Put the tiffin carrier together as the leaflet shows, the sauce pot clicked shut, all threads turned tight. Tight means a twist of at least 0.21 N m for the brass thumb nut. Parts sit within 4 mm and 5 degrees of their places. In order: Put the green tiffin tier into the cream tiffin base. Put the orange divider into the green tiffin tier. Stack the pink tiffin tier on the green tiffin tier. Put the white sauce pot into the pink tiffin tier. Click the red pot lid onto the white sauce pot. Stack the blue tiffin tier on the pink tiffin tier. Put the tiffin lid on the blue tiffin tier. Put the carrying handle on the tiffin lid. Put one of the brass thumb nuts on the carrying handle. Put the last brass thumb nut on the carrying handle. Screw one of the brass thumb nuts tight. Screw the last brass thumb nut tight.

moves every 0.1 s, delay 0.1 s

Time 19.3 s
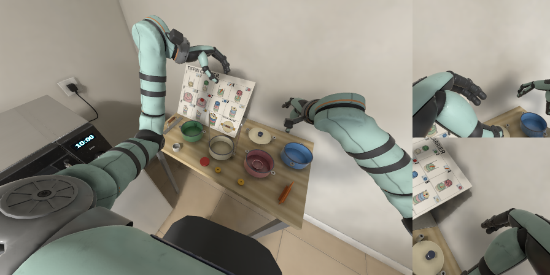C550 R570583343504595531513469594081t513490603i518589604m503590605e612580258 L507553356562573471438521424037t513486605i518436605m504436605e450591320 E520547

L476540510509501507500t501484497i500509498m500505499e492523485
R500499499 L476540510509501507500t500499500i500503500m500503500e494521484
L475540511510501507500t500494499i500507499m500505499e496520483
L476539510510502507500t501485495i500513497m500508498e499519483
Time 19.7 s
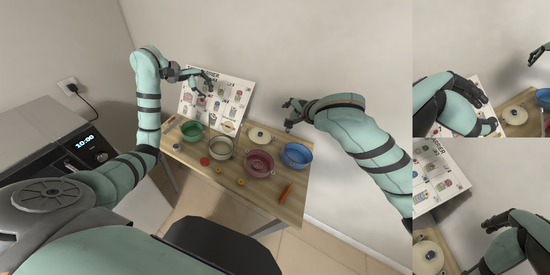C550 R570583343504595531513469594081t513490603i518589604m503590605e611580258 L495572361554582481435526429025t513478604i518441605m504440605e446601312 E520547

L476540510510501507500t500503500i500499500m500501500e500518483
L476540510510501507500t499506501m500499501e501517483
L476540510509501508500t499511503i500492502e503515484
L476540510509501508500e496514484
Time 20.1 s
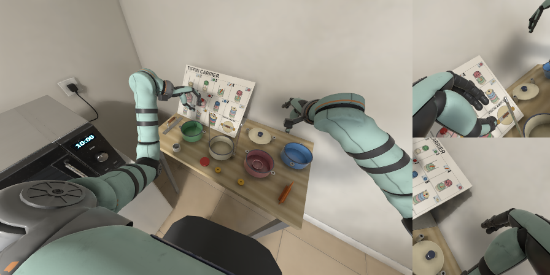C550 R570583343504595531513469594081t513490603i518589604m503590605e611580259 L484591367545589492431529434025t513479604i518442605m504441605e447609304 E520547

L476539510510501507500m500499500e489513484
L475540510511501507500e491513483
L476540510511501507500e488512483
L477541509512501508500e490511483
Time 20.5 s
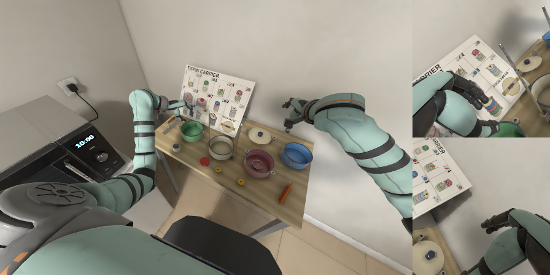C550 R570583343504595531513469594081t513490603i518589604m503590605e612580259 L474609372535593506426531440028t513481605i518441605m503440605e442615297 E520547

L478540509513501509500e490510483
L481537508509501507500e487507486
L484534506505501504500
L489525504
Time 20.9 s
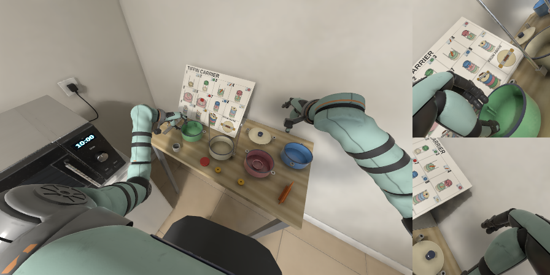C550 R570583343504595531513469594081t513490603i518589604m503590605e612580259 L465627377527595518422532446028t513481605i518441605m503440605e437618291 E520547

L495515501
L499506499
hold
hold
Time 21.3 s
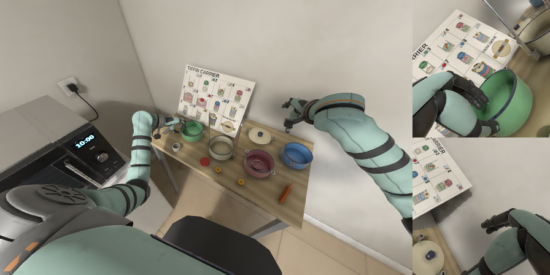C550 R570583343504595531513469594081t513490603i518589604m503590605e612580259 L463631377526595518422532446028t513481605i518441605m503440605e437619290 E520547

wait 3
L500497499
L500496499
hold
hold
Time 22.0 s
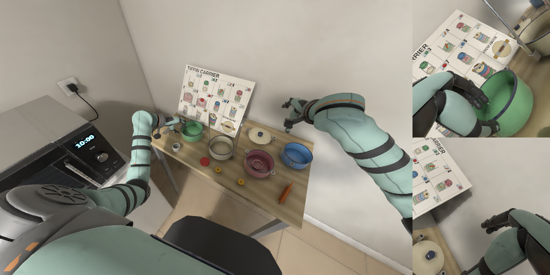C550 R570583343504595531513469594081t513490603i518589604m503590605e612580259 L464631377526595518422532446028t513481605i518441605m503440605e437619290 E520547

hold
L501504499
L501510499
L501516498
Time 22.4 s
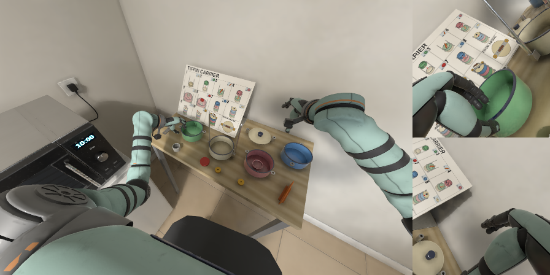C550 R570583343504595531513469594081t513490603i518589604m503590605e612580259 L464633377526595518422532446028t513481605i518441605m503440605e437619289 E520547

L501520498
L501516499e496502496
L500510499e492500497
Le495500499
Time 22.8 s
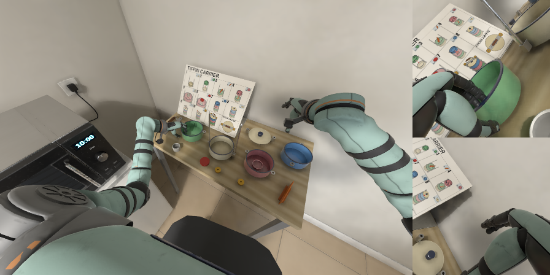C550 R570583343504595531513469594081t513490603i518589604m503590605e611580259 L464641377526595518422532446028t513481605i518441605m503440605e436620288 E520547

hold
L500499499
Lt500496500i500503500m500503500
Lt500494500i500505500m500505500
Lt500494500i500505500
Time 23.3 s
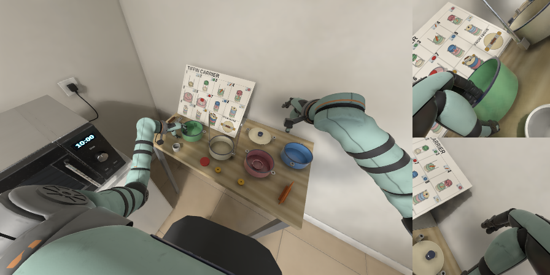C550 R570583343504595531513469594081t513490603i518589604m503590605e612580259 L464641377526595518422532446025t513480605i518442605m504442605e436620287 E520547

Lt500495500i500505500m500505500
Lt500495500i500505500m500505500
Lt500495500i500505500m500505500
Lt500495500i500505500m500505500
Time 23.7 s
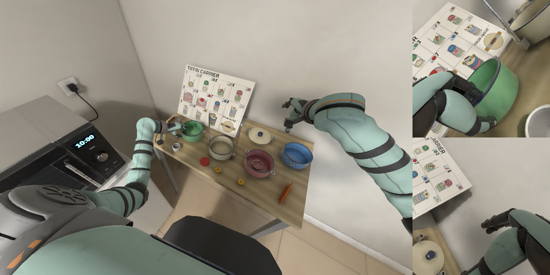C550 R570583343504595531513469594081t513490603i518589604m503590605e612580259 L464641377526595518422532446013t513473605i518448605m504448605e436620287 E520547

Lt500495500i500505500m500505500
Lt500495500i500506500m500505500
Lt500495500i500506500m500505500
Lt500498500m500501500
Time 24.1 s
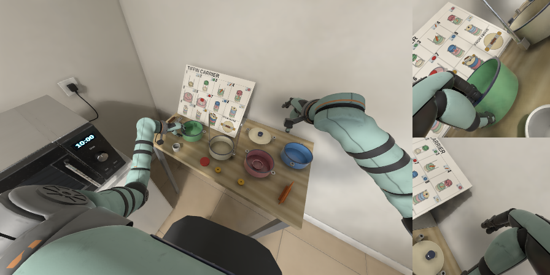C550 R570583343504595531513469594081t513490603i518589604m503590605e612580259 L464641377526595518422532446002t513468605i518454606m504453606e436620287 E520547

Lt501486494i499508496m500504497
Lt503473486i498517491m500509495
Lt505465478i498522486m501512493
Lt506467480
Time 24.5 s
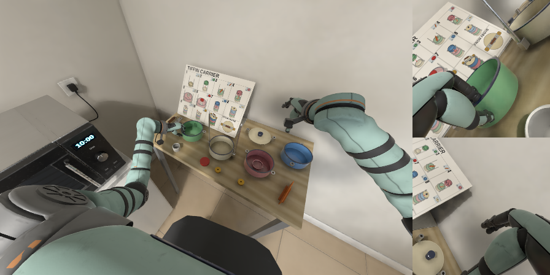C550 R570583343504595531513469594081t513490603i518589604m503590605e612580259 L464641377526595518422532446000t512465604i518456605m503454605e436620287 E520547

L500496499i497522487m501513493
L500491499i498523487m498514493
L500485498
L500475499
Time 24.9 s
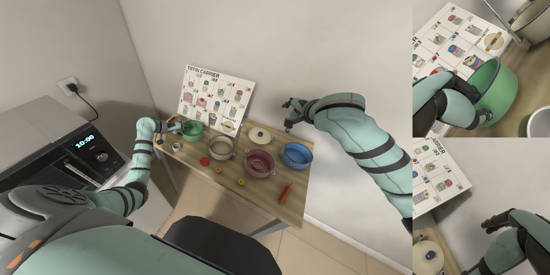C550 R570583343504595531513469594081t513490603i518589604m503590605e612580259 L464639377526595518422531446000t512464604i518456605m503454605e435620288 E520547

L500464499
L500455499501502500500e493491513
L501450498e492488517
L502448498500502499500e489486519
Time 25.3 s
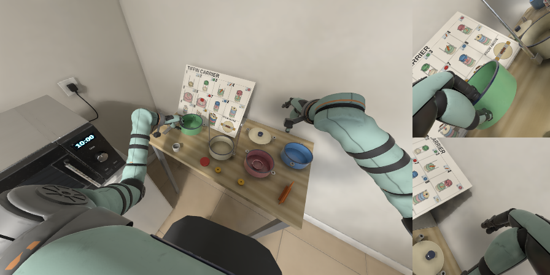C550 R570583343504595531513469594081t513490603i518589604m503590605e612580258 L464623377526595518421531447000t512464604i517456605m503454605e431616293 E520547

L503447497500502499500e488483521
L503447497500503499500e488481523
L504447496500503499500e488478523
L507448493500503499500e489477523
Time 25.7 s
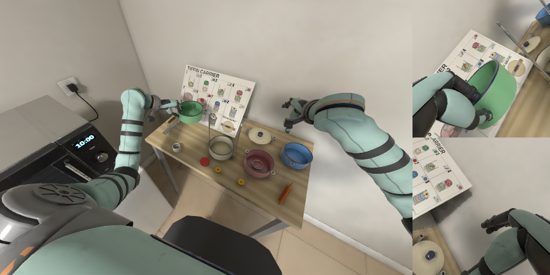C550 R570583343504595531513469594081t513490603i518589604m503590605e612580258 L465601376526595517420532449000t512464604i517456605m503454605e426608302 E520547

L511449491500503500500e491476522
L519457486500504500500e495479518
L527464480500505499500e500484514
L534475475500506499500e506492510
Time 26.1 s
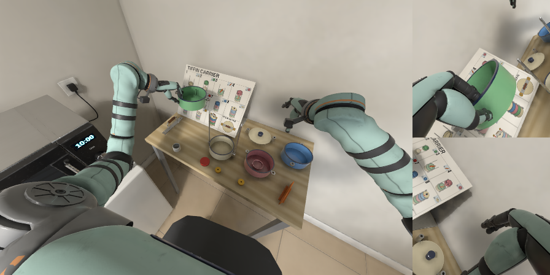C550 R570583343504595531513469594081t513490603i518589604m503590605e612580258 L472581371527595516417531453000t512464604i517456605m503455605e423599310 E520547

L539484471500507499500e511497507
L541488470500507499500e515499506
L541489470500507499500e517499506
L538493472500507499500e518500504
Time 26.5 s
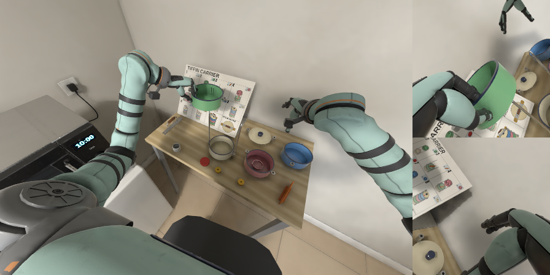C550 R570583343504595531513469594081t513490603i518589604m503590605e612580258 L489575359528595513413531462000t512464604i517456605m503455605e428597313 E520547

L533498475500506499500e518503501
L521504484500504499500
L509508492
L502505497t507469481m502514491
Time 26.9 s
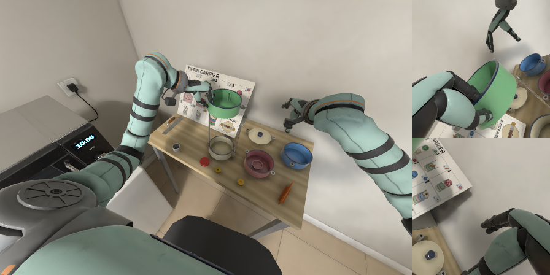C550 R570583343504595531513469594081t513490603i518589604m503590605e611580259 L500576351529595511411531468000t512464604i517456605m503455605e433600313 E520547

hold
hold
hold
hold
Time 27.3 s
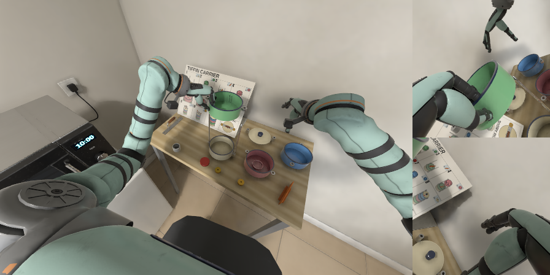C550 R570583343504595531513469594081t513490603i518589604m503590605e611580258 L501577351529595511411531468000t512465604i517456605m502455605e433600312 E520547

hold
L500498498
L500499498
hold
hold
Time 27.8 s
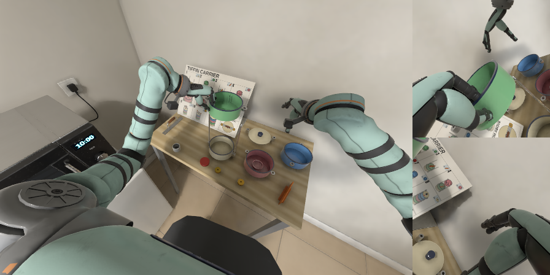C550 R570583343504595531513469594081t513490603i518589604m503590605e611580258 L501577351529595511411531468000t512465604i517456605m502455605e433600312 E520547

hold
L500500498500502498500
L500504498500504497500
L500509499500506497500
L500514499501507496500
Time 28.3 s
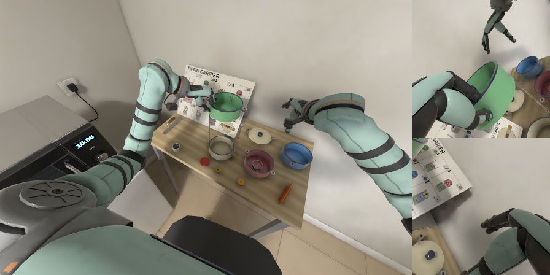C550 R570583343504595531513469594081t513490603i518589604m503590605e611580258 L501579351532594509410533472000t512465604i517456605m502455605e434603310 E520547

L499519499e507517485
L499522498500501499500e507516485
L500519498e505512488
L500512499e504508491
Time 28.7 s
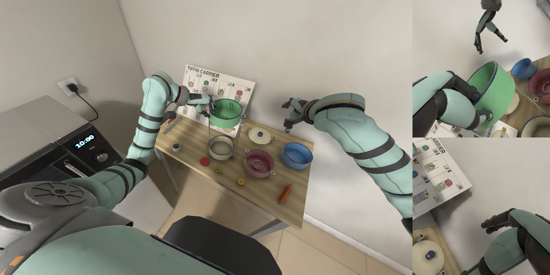C550 R570583343504595531513469594081t513490603i518589604m503590605e611580258 L501588351535593507410536476000t512465604i517456605m502455605e436609303 E520547

L500505499
hold
hold
hold
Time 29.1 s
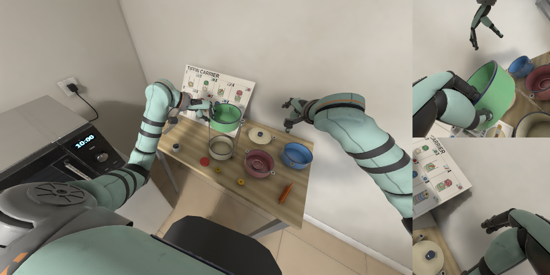C550 R570583343504595531513469594081t513490603i518589604m503590605e611580259 L501591351535593508410536476000t512465604i517456605m502455605e436611302 E520547

L499500499500501500500
L499503499500502501500
L500506499
L500507499
L500506499
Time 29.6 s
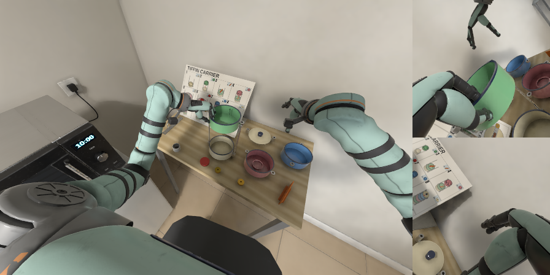C550 R570583343504595531513469594081t513490603i518589604m503590605e611580258 L501594351534594507409535478000t512465604i517456605m502455605e436611301 E520547

L499505498
L499502498
L500499499
hold
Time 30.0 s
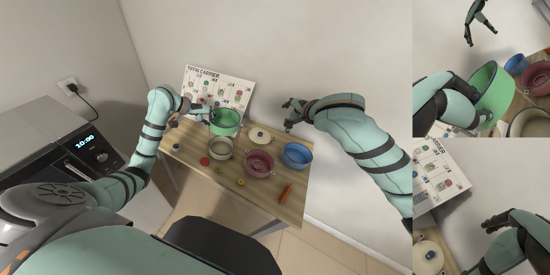C550 R570583343504595531513469594081t513490603i518589604m503590605e611580259 L501596351534594507409535478000t512465604i517456605m502455605e436612300 E520547

hold
L500504499
L499512499
L499522498e508512483
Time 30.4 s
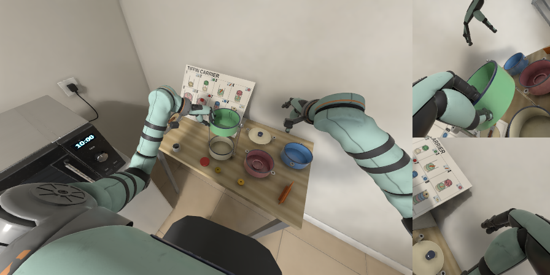C550 R570583343504595531513469594081t513490603i518589604m503590605e611580258 L501599351534594507409535478000t512465604i517456605m502455605e437614298 E520547

L499530498e510515479
L500533498e509514478
L500533499e506512480
L500533499e497508484
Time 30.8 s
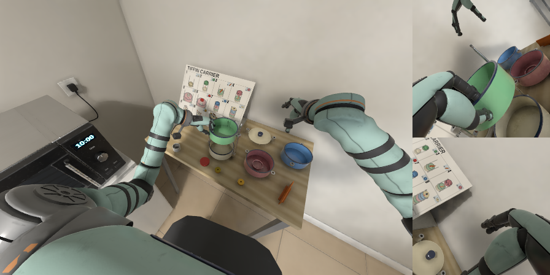C550 R570583343504595531513469594081t513490603i518589604m503590605e611580259 L501614351534594507409535478000t512465604i517456605m502455605e440620289 E520547

L500533499e493507486
L499527499e497505488
L499520498e496503491
L499514498e494501495
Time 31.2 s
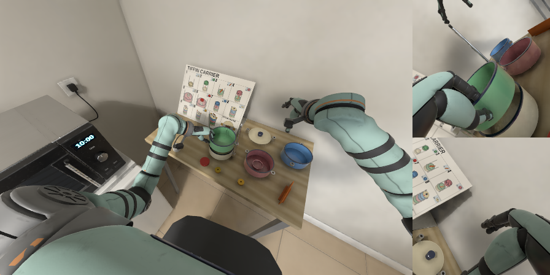C550 R570583343504595531513469594081t513490603i518589604m503590605e611580259 L501627351534594507409535478000t512465604i517456605m502455605e438622284 E520547

L499510499t504476488i499518491m502511494e494501498
Lt501491497i500507497m501504498e496500500
L500499499t500501500i500499500m500499500
Lt500501500i500499500m499499500
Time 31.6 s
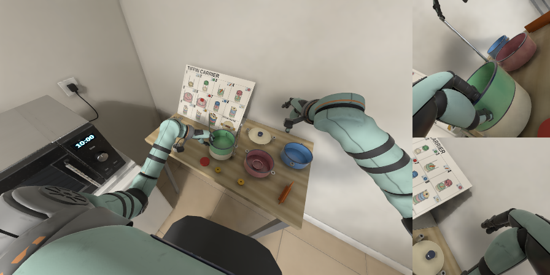C550 R570583344504595531513469594081t513490603i518589604m503590605e611580259 L501630351534594507409535478000t512466604i517454606m502454605e436622283 E520547

Lt500501500i499498500m499498500
Lt500502500i500498500m500498500
Lt500505500i500495500m500494500
Lt501513500i500489500m501490500
Li500490500m501491500
Lt501508500m501494500
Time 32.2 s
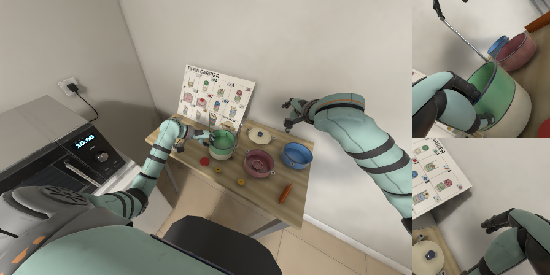C550 R570583343504595531513469594081t513490603i518589604m503590605e611580259 L501630351534594507409535478016t512474604i517447605m502446605e436622283 E520547

Lt500503500
hold
hold
hold
R500494496499499499500t500502501i500498501m500497500 L500493499
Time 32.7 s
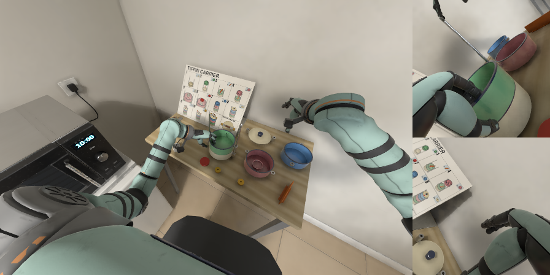C550 R570583343504595531513469594081t513490603i518589604m503590605e611580259 L501630351534594507409535478025t513480604i517442605m503442605e436622283 E520547

R500491493499498498500t500508501i500492501m500492500 L500486499
R501497487499495496500t500511501i500489501m500488500 L499474499501499500500
R502507481499491494500t500512500i500488500m500488500 L499464499500498500500
R502516477498488492500t500512500i500489500m500488500 L496456499500497500500e493489519
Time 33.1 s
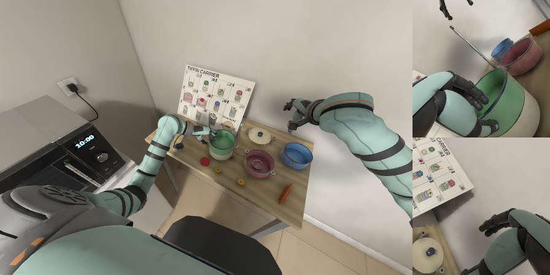C550 R571583338507595530504470595066t513500605i518578605m504579605e615579255 L501620351534594508409535476025t513480604i517442605m503442605e434620287 E520547

R502521475497486490500t500512500i500489500m500488500 L491453500500495500500e491488520
R503526472497486490500t500514500i500488500m500488500 L483459502500491500500e486489515
R503529470497486490500t500513500i500489500m500488500 L475469503499487501500e483491508
R502530469497485490500t500504500i500498500m500499500 L466479505499485501500e480495500
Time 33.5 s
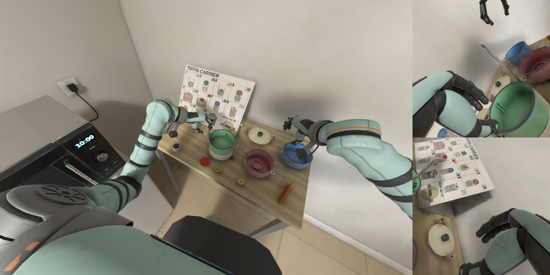C550 R572595327516594529479475594037t513515605i518564605m504564605e620583243 L494603352532594512413534464025t513480604i517442605m503442605e427615294 E520547

R502531469497485490500t501515497i500491498m500495499 L460488506500484500500e479498493
R503531470497486490500t500501500i500496500m500496500 L457493506500483501500e479500489
R503531470497486490500t500501500i500497500m500498500 L456494507500483501500e480499489
R503531469497485490500t501512497i500491498m500494499 L456494507500483501500e481498489
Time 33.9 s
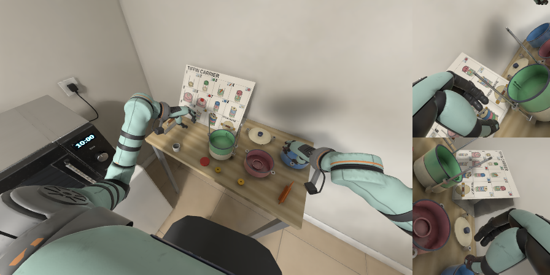C549 R574609314524592530455483588026t513521604i518559605m504560605e624584228 L475599356527594519425533443025t513480604i517442605m503442605e418614290 E520547

R503531470497485490500t500499500i500500501m500499500 L456495507499483502500e482498489
R503529473497486490500t500507498i500495499m500497499 L458496507499483502500e485498490
R502527476497486491500t499493502i500505501m500501501 L461497506500483501500e488499490
R502526478498488492500i500503500 L467501505500486501500e492501489
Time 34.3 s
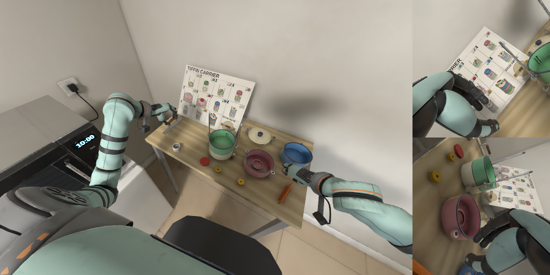C549 R575622302531590532435495576018t513526603i518555605m504558605e626583216 L457597359520595524441532426025t513480604i517442605m503442605e411614285 E520547

R502525481499492494500 L473505504500489501500e496503490
R501521488499496497500 L483507502500493501500e500504491
R500515494499498499500 L493509500500497501500
R500506497 L498505500
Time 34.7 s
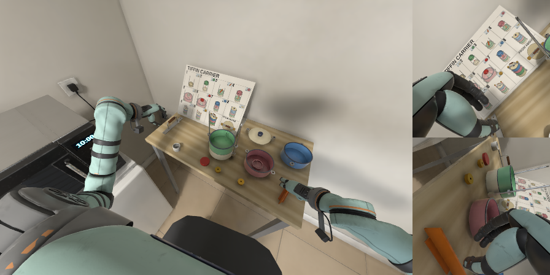C549 R576632297533588534429500570026t513521605i518558605m504559606e625585211 L449601361517595526449531419025t513480604i517442605m503442605e411615281 E520547

hold
hold
hold
R500505499
R500512499
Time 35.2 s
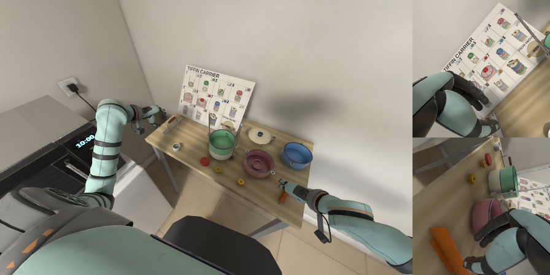C549 R576633297533588534428500570026t513520605i518558605m504559606e625585210 L449602361516595526449531419025t513480604i517442605m503442605e411616281 E520547

R500518499
R499521499
R499517499
R499511499
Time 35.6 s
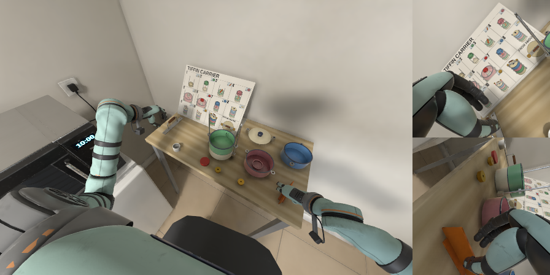C549 R576642297533588533429500570026t513520605i518558605m504559606e622590209 L449602361516595526449531419025t513480604i517442605m503442605e411616281 E520547

hold
R500500499
hold
Rt500506500i500496500m500494500
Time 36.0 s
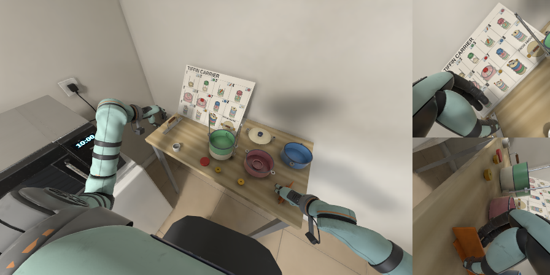C549 R576644297533588534429500570026t513520605i518558605m504559606e622591209 L449602361516595526449531419025t513480604i517442605m503442605e411616281 E520547

hold
Rt500506500i500496500m500494500
Rt500505500i500496500m500494500
Rt500505500i500496500m500494500
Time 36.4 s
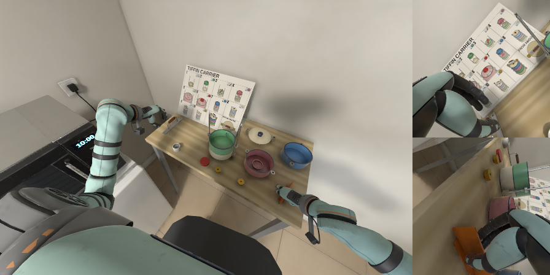C549 R576644297533588534429500570015t513526605i518555605m504553606e622591209 L449602361516595526449531419025t513480604i517442605m503442605e411616281 E520547

Rt500505500i500496500m500494500
Rt500505499i500495500m500494499
Rt500505499i500495500m500494499
Rt500505500i500495500
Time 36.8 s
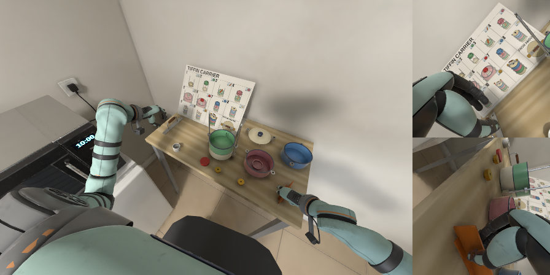C549 R576644297533588534429500570002t513532604i518549605m504545605e622591209 L449602361516595526449531419025t513480604i517442605m503442605e411616281 E520547

Rt500499500i500495500m500500499
Rt500506498i500496498m500498499
Rt502520491i499488494m500494497
Rt504532482i498481490m501489495
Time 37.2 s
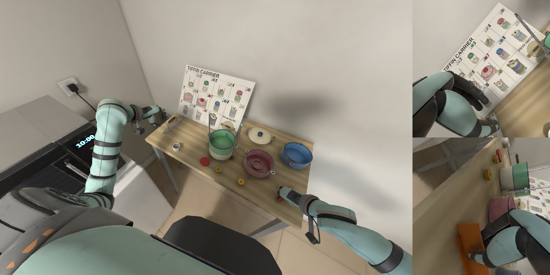C549 R576644297533588534429500570000t513533604i518545605m503544605e622591209 L449602361516595526449531419025t513480604i517442605m503442605e411616281 E520547

Rt505533480i498480489m501488493
Ri498480489m500487492
hold
hold
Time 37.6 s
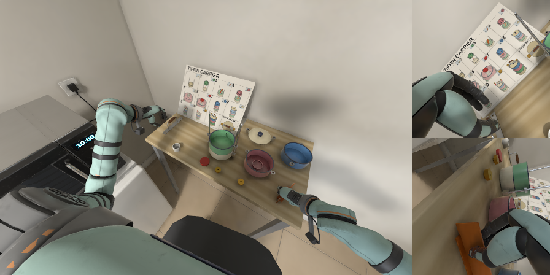C549 R576644297533588534429500570000t514535604i518545605m505544605e622591209 L449602361516595526449531419025t513480604i517442605m503442605e411616281 E520547

R500492499
R500484499
R500474499
R499465499
